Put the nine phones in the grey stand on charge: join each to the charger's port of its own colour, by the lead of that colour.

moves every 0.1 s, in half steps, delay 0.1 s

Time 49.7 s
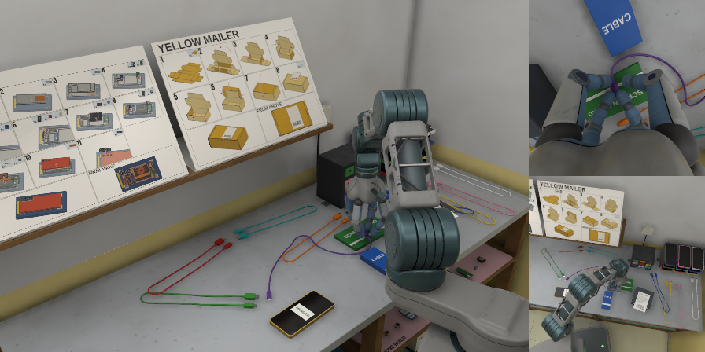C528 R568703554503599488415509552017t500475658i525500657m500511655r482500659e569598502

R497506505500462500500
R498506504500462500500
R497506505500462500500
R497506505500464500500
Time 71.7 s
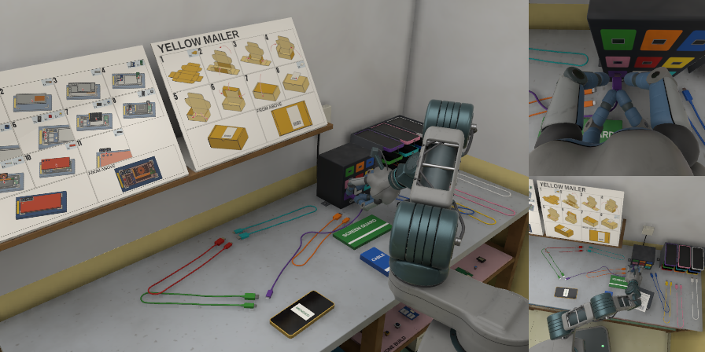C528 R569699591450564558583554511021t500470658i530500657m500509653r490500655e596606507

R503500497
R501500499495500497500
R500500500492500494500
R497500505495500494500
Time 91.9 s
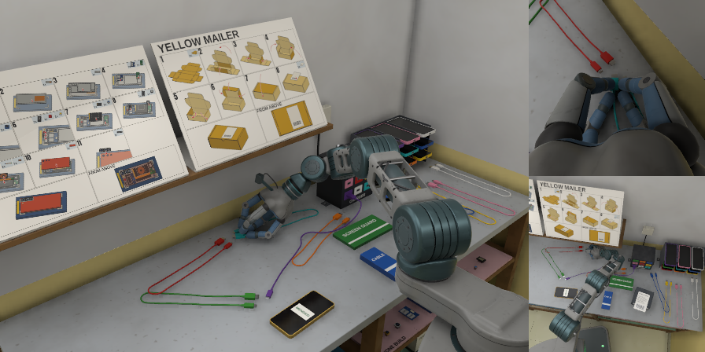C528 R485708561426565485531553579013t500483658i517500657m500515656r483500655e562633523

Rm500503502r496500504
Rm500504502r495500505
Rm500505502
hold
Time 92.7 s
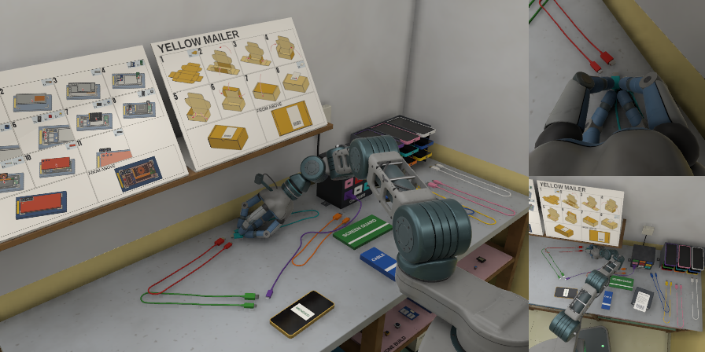C528 R485709561426565485531553579015t500477658i521500657m500511656r489500656e562633523

Ri507500500r507500498
Ri505500500
hold
hold
hold
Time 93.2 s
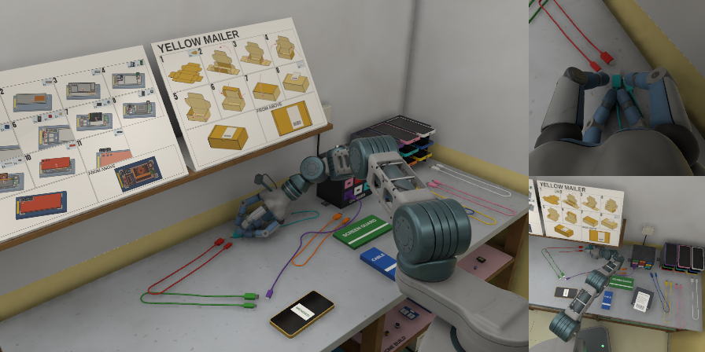C528 R485709561426565485531553579022t500470658i531500657m500511657r490500657e562633523

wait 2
R497504497t500512500i489500500m500501500r499500500
R497502497r499500500
Rt500511500i488500500r500500501
R499502499i495500500r501500500
R499500499t500501499i499500499m500499499r502500499
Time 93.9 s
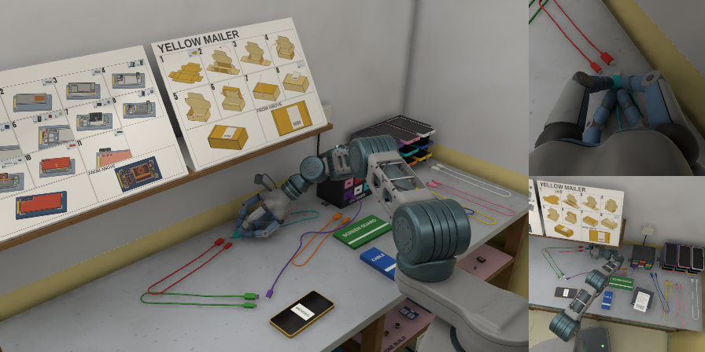C528 R485708561426565485531553579012t500481658i521500657m500511657r489500657e562633523

R499498499t500501500i498500500m500506500r493500500
Rm500507500r492500499
R497498500r491500499
R493500498r493500500
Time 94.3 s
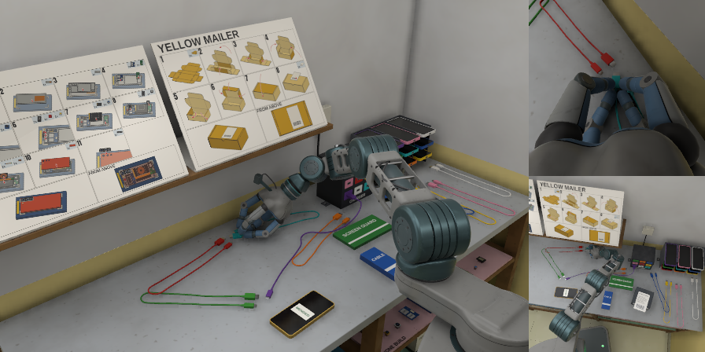C528 R484708561426565485531553579013t500483658i518500657m500515657r486500657e562633522

R486502496
R486508496m500502501
R490514498r497500502
hold
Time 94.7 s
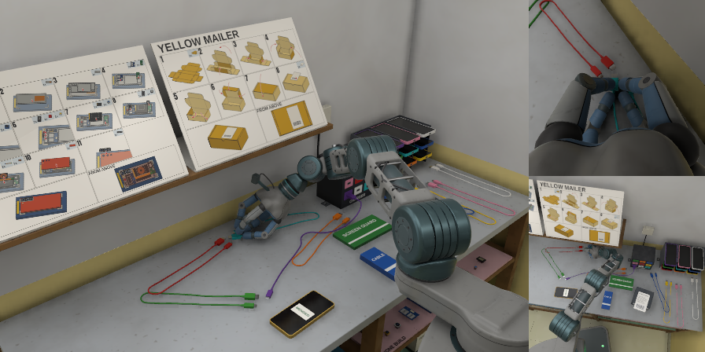C528 R482708560426565485531553579015t500483658i517500657m500517656r482500656e561633522

Rm500503502r496500503
Rr495500504
Rm500504503
Rm500505503r494500504
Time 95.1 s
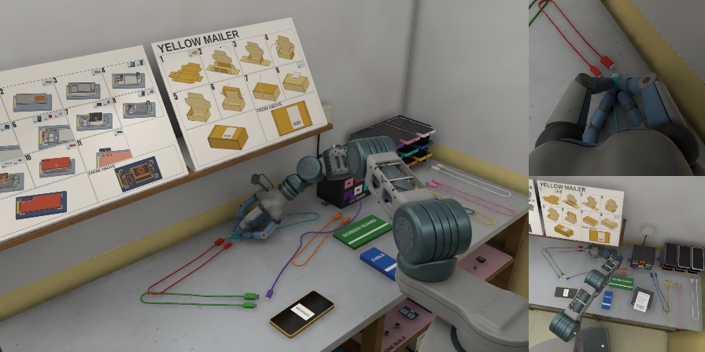C528 R482708560426565485531553579013t500483658i517500657m500515656r484500656e561634522

Rr493500504
R496512498t500489499i510500499m500487496r512500497
Rt500486500m500488497r510500499
Rt500488500i510500500
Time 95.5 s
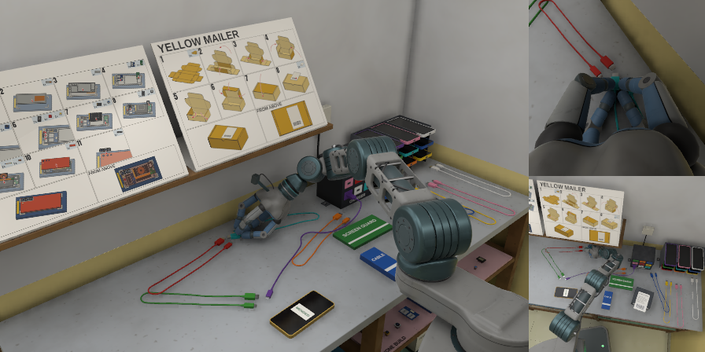C528 R483708561426565485531553579013t500481658i519500657m500513656r486500656e561634522

Ri507500500m501494498r504499500
Ri505500501m501495498r504499500
Rm502496498r504498500
Rm502495499r503498501
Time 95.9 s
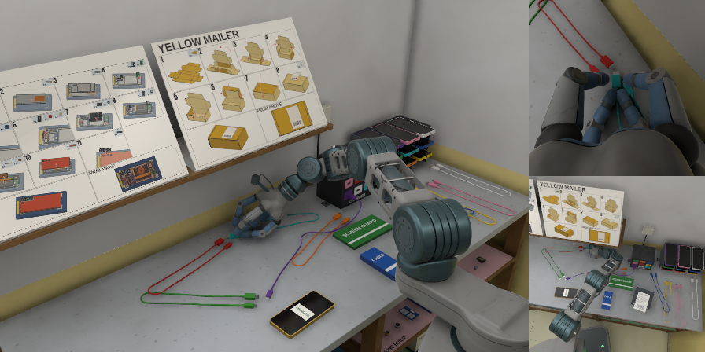C528 R482709560426565485531553579022t500469658i529500657m500510657r490500657e561634522

hold
hold
hold
R505510493499504499500
R515510490500508497500
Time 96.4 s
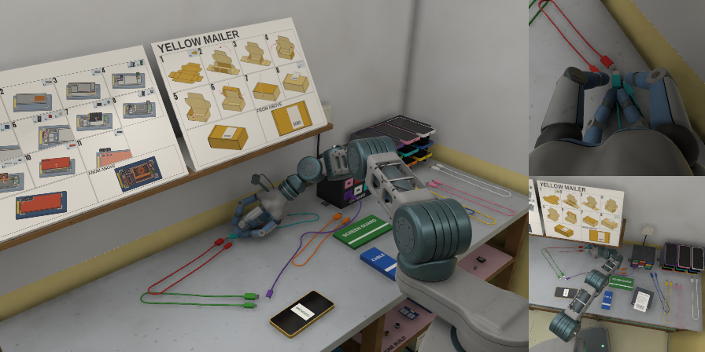C528 R483708561425565485531553579022t500469658i531500658m500510658r490500659e561634522

R524508484499510496500
R526508485499510496500e500470479
R526508487499510496500
R526508487499510496500
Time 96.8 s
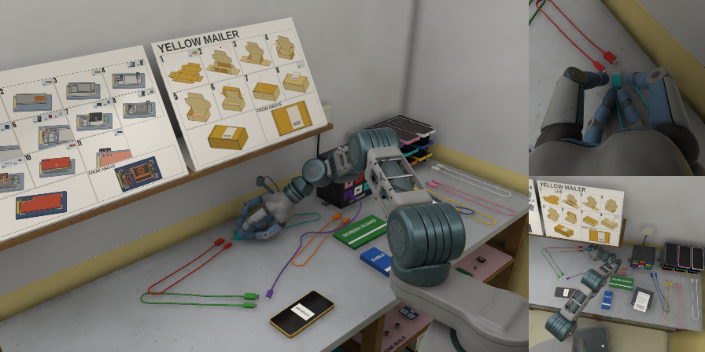C528 R487708558425566491537553576022t500469658i531500658m500510659r490500659e561627519

R526508487499510496500
R526508487499510496500
R526508487499510496500
R526508487499510496500
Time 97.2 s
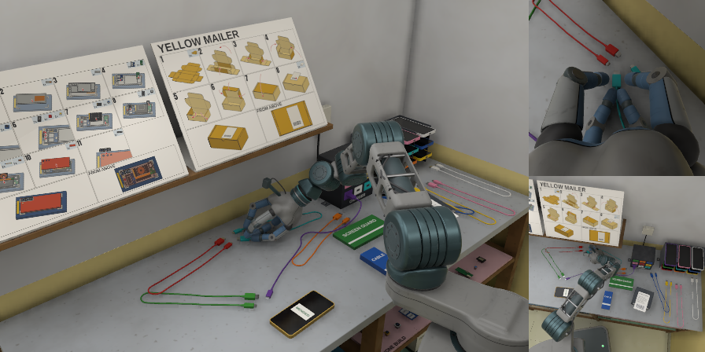C528 R491708556426567496543552574022t500469658i531500658m500510659r490500659e562621515

R525508489499508496500
R523508490499508496500
R516508494
R509508498499502499500
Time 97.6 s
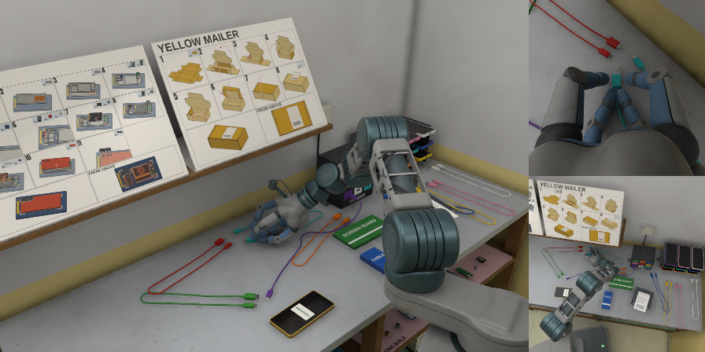C528 R496708554426568501548552571022t500469658i531500658m500510659r490500659e563616512

R504508499
hold
Rt500505500i495500500m500511499r489500499
Rm500520498r480500497
Rm500522498r477500497
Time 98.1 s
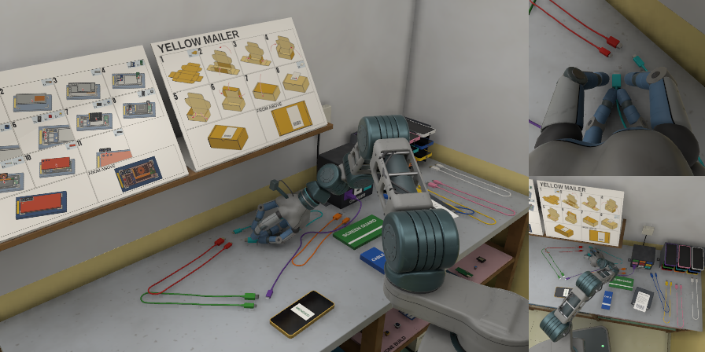C528 R496708554426567501548552571022t500470658i530500658m500511658r490500659e564616512

Rm500522499r477500498
Rm500519502r480500501
Rm500517503r483500503
R504508502m500516505r484500505
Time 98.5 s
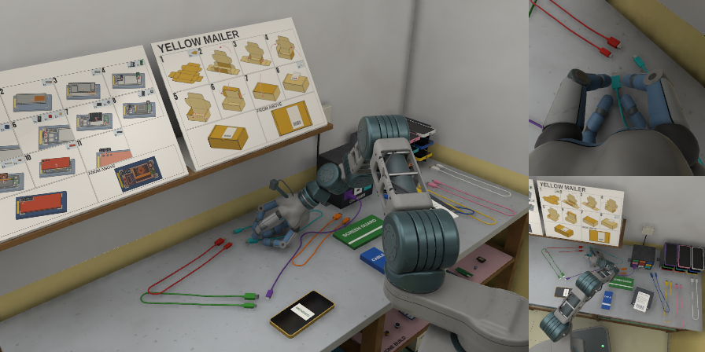C528 R496708554426568500548552571030t500474658i526500658m500523652r476500651e564615511

Rm500515506r485500507
R503508500m500515507r486500507
R503504500m500514507r486500508
R503502500m500513508r487500508
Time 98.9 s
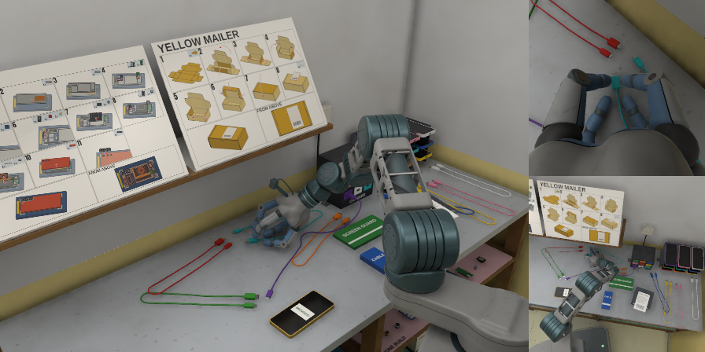C528 R496707554426568501548552571034t500474658i526500658m500527653r473500653e564615511

R508496501499500493500
R516490500498500489500r489500506
R516490500498502491500m500508504r492500504
R511492501499502496500m500504502r496500502
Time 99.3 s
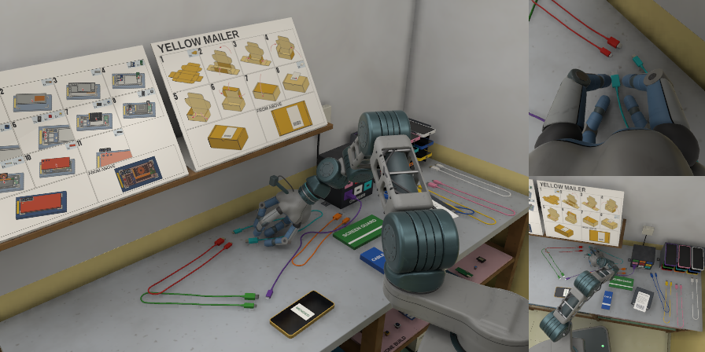C528 R498705554429571500550550571040t500474658i526500658m500533660r466500660e564612509

R504496502500500497500m500499501r501500501
Rm500494498r507500498
Rm500490497r510500497
Rm500491496r509500496
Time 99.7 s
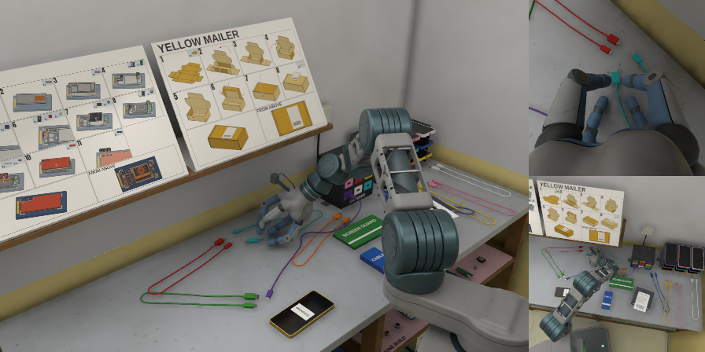C528 R499704554431572500552549570042t500474658i526500658m500535661r465500661e564610509

Rm500493497r506500497
hold
R499500499500498500500t500505500i495500500m500494499r506500499
R492502499500492500500m500495500r505500500
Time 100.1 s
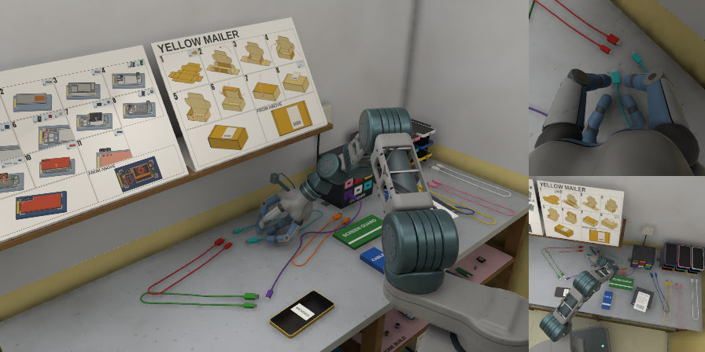C528 R499704554431572500552549570033t500474658i526500658m500526658r473500658e564610509

R486506502500486500500t500505500i495500500m500495500r505500500
R489506502500490500500t500505500i495500500m500495500r505500500
Rt500502500i498500500m500498500r502500500
Rt500509496i486500494m500487494r513500494
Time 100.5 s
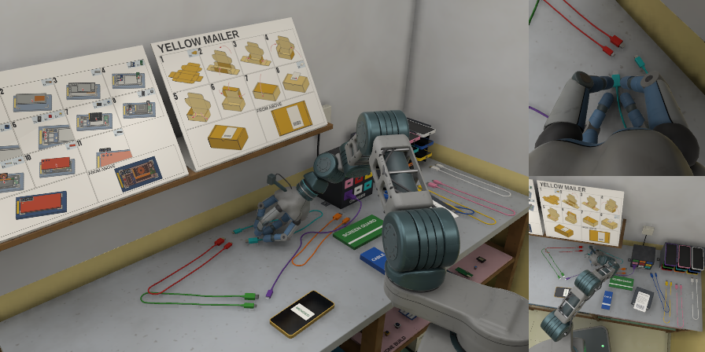C528 R497705554431572495547549574022t500480658i520500658m500521657r479500657e563613511

R500500500t500501500i498500500m500498500r502500500
R496508501500496500500t500509496i487500494m500488494r512500494
R490514501500492500500t500513493i481500488m500481489r519500489
R486516499t500497501i505500502m500503502r497500502
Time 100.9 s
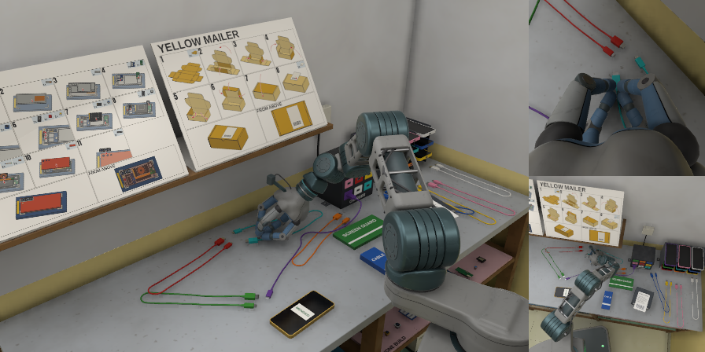C528 R497705554431572495546549574010t500485656i513500655m500514655r486500655e563614511

R487514498t500494503
R489512496i507500504
R492510499
R494508500m500503502r497500502
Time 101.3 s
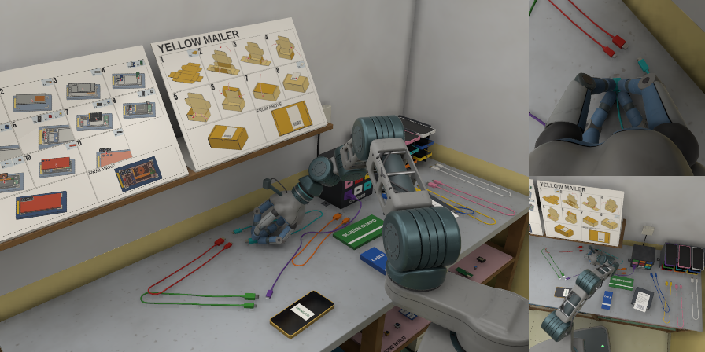C528 R494708553431572493544549575012t500483657i516500657m500515656r485500656e561617513

Rm500504502r496500502
Rm500505503
Rm500506503r494500503
Rm500507503
Rm500508503r493500503
Rt500487500i509500499m500488497r512500497
Rm500489498r510500499
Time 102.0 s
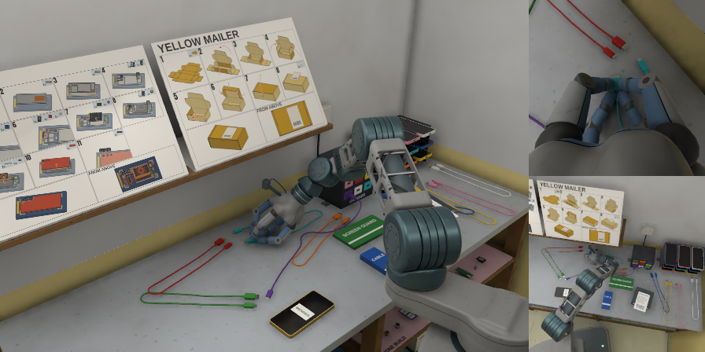C528 R494708554431572493544549575012t500483657i517500658m500514656r486500656e561617513

Rt500489500i510500499m500490498
Ri508500500m500494498r505500499
Rm500495498
Rr504500499
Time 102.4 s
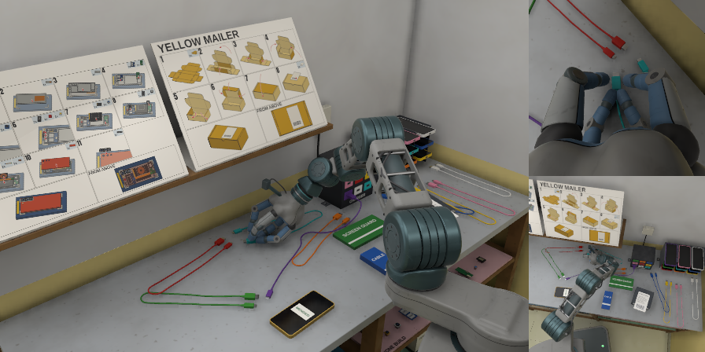C528 R494708554431572493544549575022t500470658i528500657m500511657r489500657e561617513

hold
Rm501496498r503500499
Rm501496498r503499499
R499508499m501497499r502499499
Rm501497499r502499499
Rm501498499r501499500
Rm502498499r501499500
Rm500486493r514500493
Rm500483490r517500490
hold
Rr516500491
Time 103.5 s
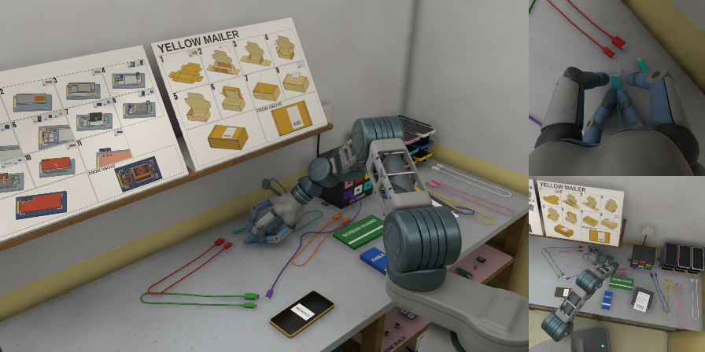C528 R494709554431572493544549575021t500470658i530500657m500510657r490500657e561617513

Rm500484491
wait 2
Rm500485491
Rr515500492
hold
Rm501485492
Rm501485492
Rm501485492
Rm500483489r517500489
Rm500481488r518500488
hold
Rm500482489r518500489
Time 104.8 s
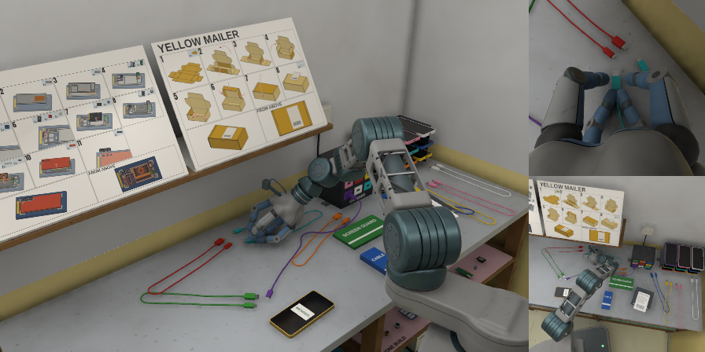C528 R494709554431572493544549575021t500470658i530500657m500510657r490500657e561617513

hold
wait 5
R509496486r517500490
R519486473
R525474468
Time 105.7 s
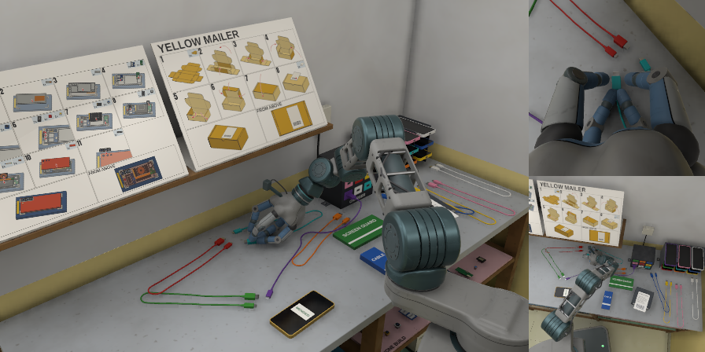C528 R495708552431572493544549575021t500470658i530500657m500510657r490500657e561616512

R526468469
R526468469
R527468468
R532472461
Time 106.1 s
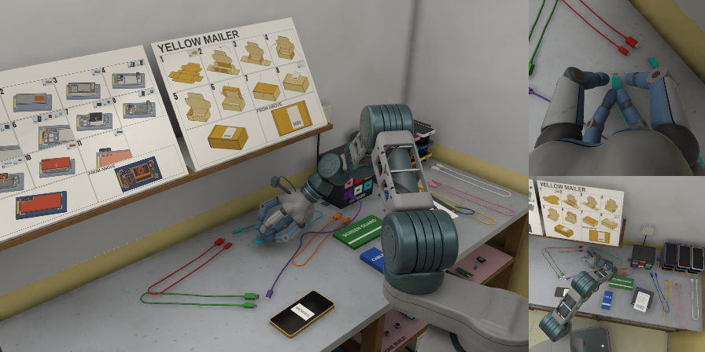C528 R500702545431572494544549575021t500470658i530500657m500510657r491500657e564607507

R539478457
R549486459499504501500e525472462
R557488468499512499500e526474463
R567482489499520499500
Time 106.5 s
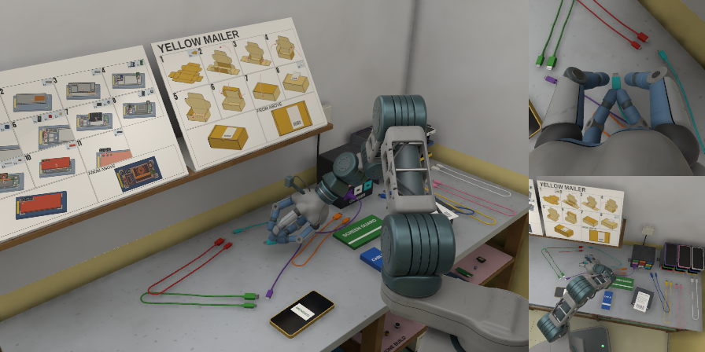C528 R510697537431572495546549574021t500470658i530500657m500510657r491500657e568600499

R576476510499528499500
R582476523499532499500
R581476525500532497500
R582478532500532497500
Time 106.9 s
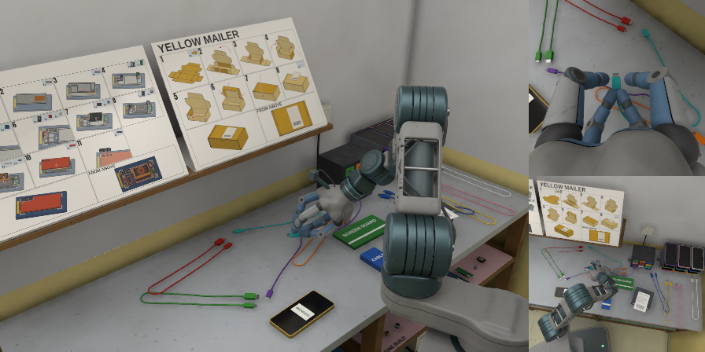C528 R526692539432573510561549563021t500470658i530500657m500510657r491500657e576593492

R583480539499532499500
R585486548499530499500
R583492552500528500500
R582494556500526500500
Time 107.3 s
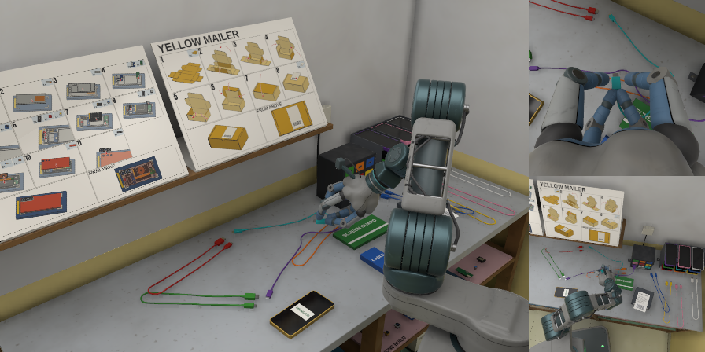C528 R544689548437573525574548547021t500470658i530500657m500510657r491500657e583589488

R580494557500526500500
R579494559500526500500
R579494559500526500500
R576498561501526499500
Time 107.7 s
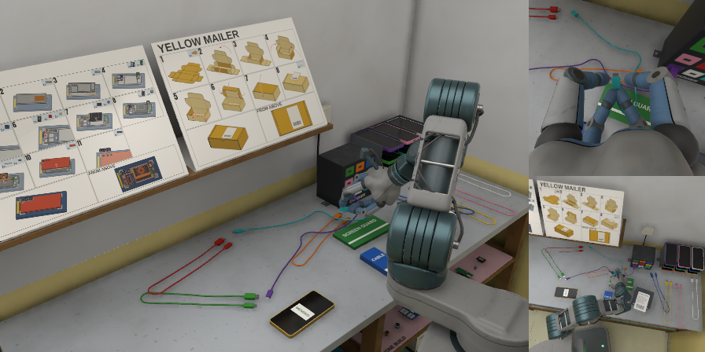C528 R561687561442573536582548532021t500470658i530500657m500510657r491500657e591590491

R574500565501524499500
R569504569500520500500
R565510573500518500500
R560514577501518499500
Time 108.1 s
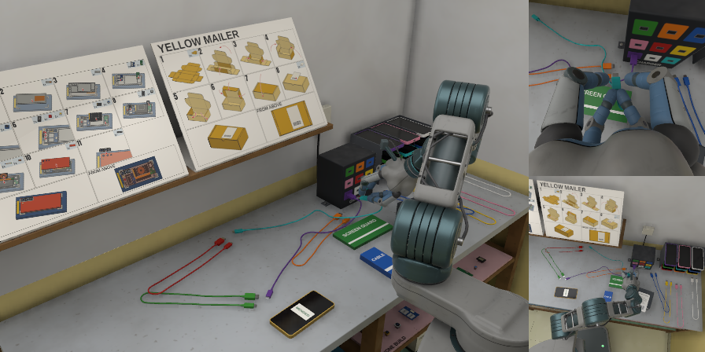C528 R577688575449574545586548518021t500470658i530500657m500510657r491500657e598593497

R555516580501516499500
R555518580501514499500
R551520575500514500500e526544541
R529524560501510501500
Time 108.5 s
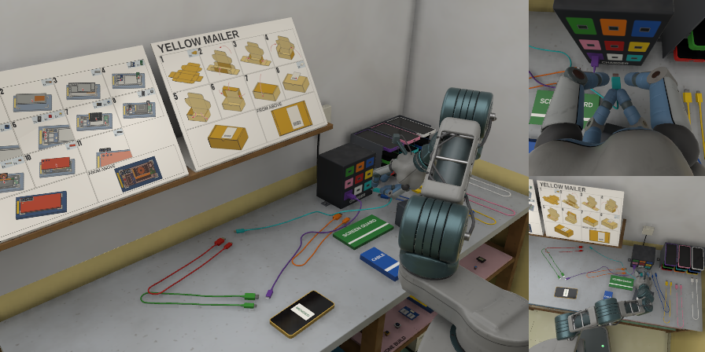C528 R591692594455574550587548507021t500470658i530500657m500509657r491500657e606602508

R505528541503506500500
R494524524
R494516511
hold
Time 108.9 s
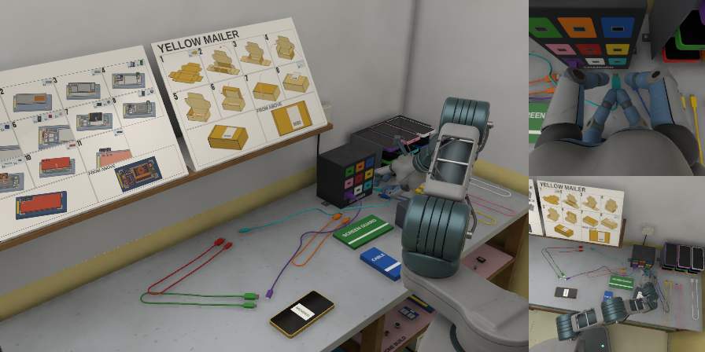C528 R591697600457573552587548505021t500470658i530500657m500509657r491500657e607607513

R499502501
hold
hold
hold
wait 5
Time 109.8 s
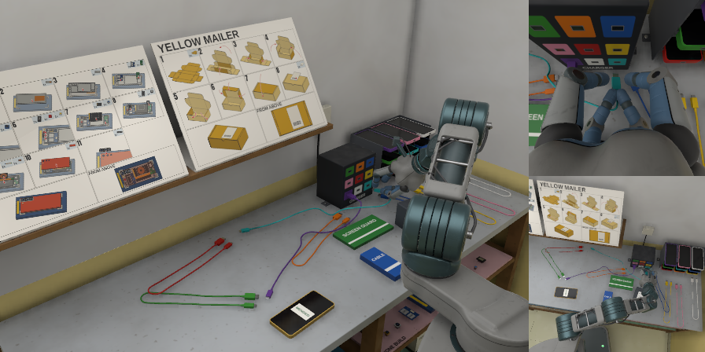C528 R591698601457573552588548505021t500470658i530500657m500509657r491500657e607608513

R494504508503506503500
R485508516507512505500
R482508519507510505500
R485506516503506503500
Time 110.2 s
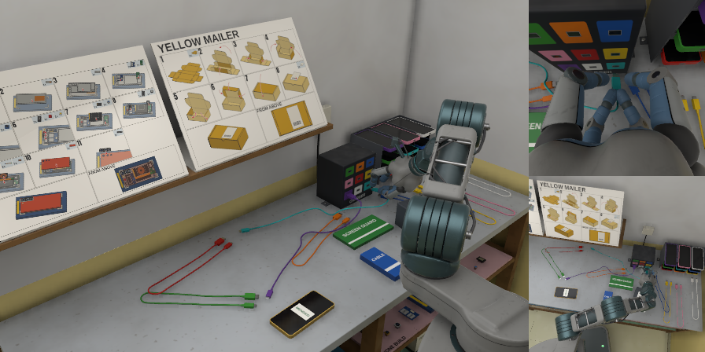C528 R589698603458571557587550502021t500470658i530500657m500509657r491500657e606609513

R492502512501504501500
R494500508
R496500504
R496500504
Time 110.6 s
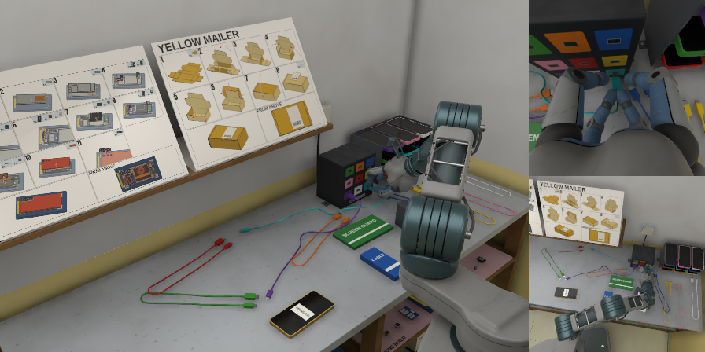C528 R587699605458570558586551501021t500470658i530500657m500509657r491500657e604610514

hold
hold
hold
R500500500
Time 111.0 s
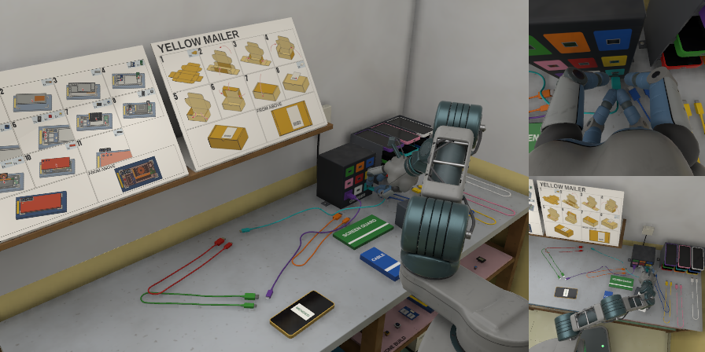C528 R587699605459570558586551500021t500470658i530500657m500509657r491500657e604610515

R502500496
R503500495
hold
R503498497505500503500
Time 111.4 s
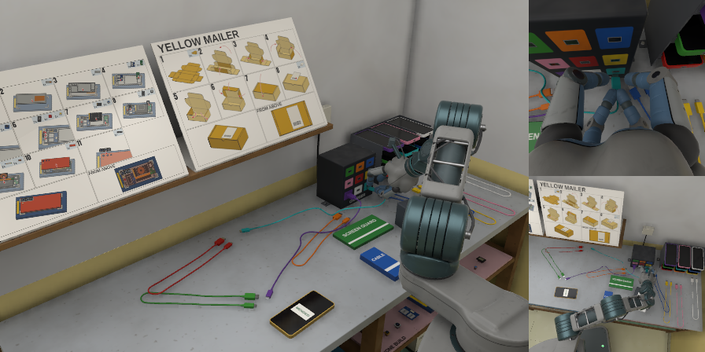C528 R587699605458570558586551501021t500470658i530500657m500509657r491500657e604610514

R501500499508500506500
R499500501505500506500
R496500504
R497500505
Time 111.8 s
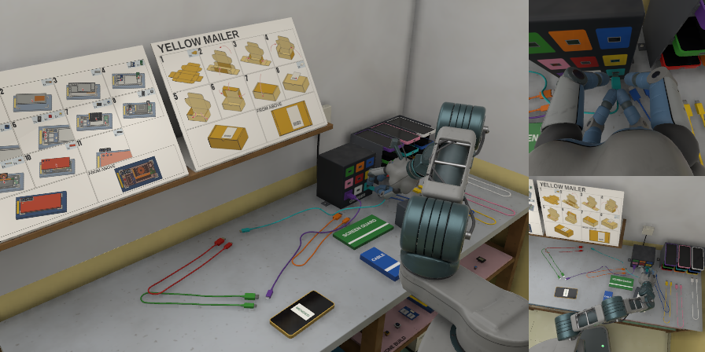C528 R587699605456566561584554503021t500470658i530500657m500509657r491500657e606611514

R497500505
R496500504
hold
hold
